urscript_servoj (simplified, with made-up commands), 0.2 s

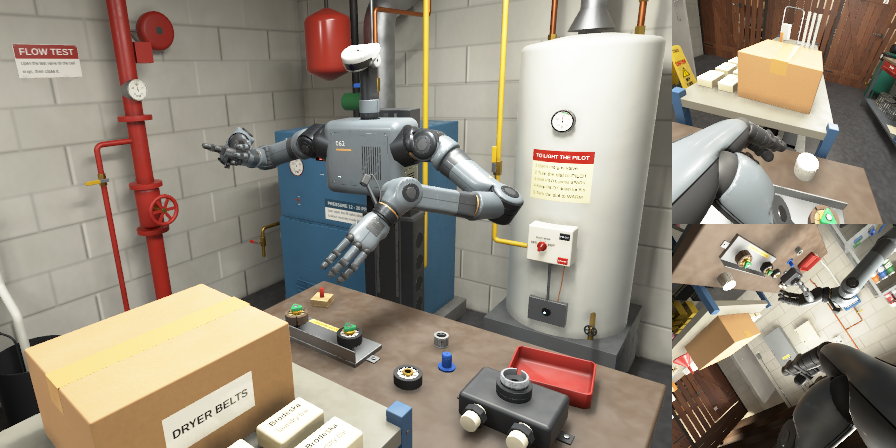R joints -26 71 27 133 -54 18 25, 494 -240 1264, 98 6 19, 0 96 -27, 96, tips 17 -13 122, 29 106 123, 6 107 125, -18 107 121. L joints 11 59 -14 124 51 -54 79, 588 207 1050, 16 -69 -71, -95 -31 9, 96, tips 17 13 122, 29 -106 123, 6 -107 125, -18 -107 121. Torso joints 698. Camera 1458 803 1443, -79 -54 -28, -55 83 -5
right: servoj([-0.4548, 1.2308, 0.4774, 2.3145, -0.9385, 0.3180, 0.4329])
right: rq_move(0)
right: set_thumb([0.017, -0.013, 0.122])
right: set_index([0.029, 0.106, 0.123])
right: set_middle([0.006, 0.107, 0.125])
right: set_ring([-0.018, 0.107, 0.121])
left: servoj([0.1993, 1.0360, -0.2468, 2.1573, 0.8941, -0.9499, 1.3729])
left: rq_move(0)
left: set_thumb([0.017, 0.013, 0.122])
left: set_index([0.029, -0.106, 0.123])
left: set_middle([0.006, -0.107, 0.125])
left: set_ring([-0.018, -0.107, 0.121])
set_torso([0.698])

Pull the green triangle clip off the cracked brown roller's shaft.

right: servoj([-0.3085, 1.0854, 0.2609, 2.2830, -0.6289, 0.0457, 0.7403])
right: set_index([0.029, 0.106, 0.124])
left: servoj([0.2000, 1.0357, -0.2473, 2.1553, 0.8955, -0.9491, 1.3716])
left: set_index([0.029, -0.106, 0.124])
